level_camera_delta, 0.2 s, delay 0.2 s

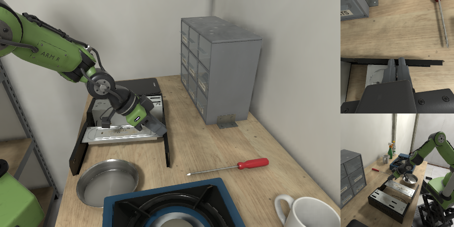R -38 396 538, 62 77 18, 28 0 -96, 7. Camera 1335, -1 54 84, 100 2 0

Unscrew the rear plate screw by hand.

R500500500500464500493
